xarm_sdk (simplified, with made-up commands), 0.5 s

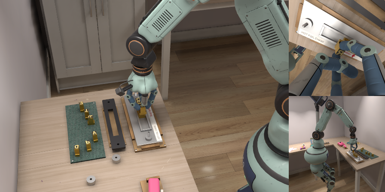R 394 -132 90, 0 1 -100, 27 -96 -1, 25, tips 0 29 102, 14 7 146, -16 7 146. Base. Camera 320 775 922, 6 -76 -65, -100 -7 0
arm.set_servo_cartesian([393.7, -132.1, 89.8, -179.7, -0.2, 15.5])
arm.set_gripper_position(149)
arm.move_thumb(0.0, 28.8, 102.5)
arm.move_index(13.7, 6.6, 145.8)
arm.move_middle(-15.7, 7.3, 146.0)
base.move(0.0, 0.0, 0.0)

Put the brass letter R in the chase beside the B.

arm.set_servo_cartesian([392.3, -133.0, 70.3, -179.6, 0.3, 16.3])
arm.set_gripper_position(60)
arm.move_index(9.4, 5.7, 144.0)
arm.move_middle(-11.7, 6.5, 144.7)
